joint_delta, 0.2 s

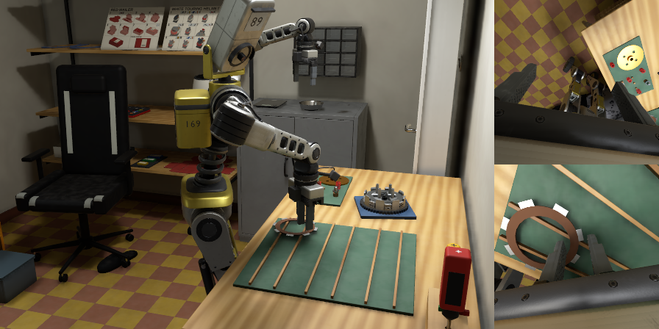R joints 45 103 -72 140 -104 66 -158, 230 -358 52, 1 0 -100, 34 -94 0, 32. L joints 149 60 -124 99 -61 105 -125, 378 331 351, 0 0 -100, 35 -94 0, 110. Torso joints 467. Base. Camera -76 -1640 640, 11 95 -30, 99 -12 -1

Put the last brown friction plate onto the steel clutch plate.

R486483486489474486511500 B500500500
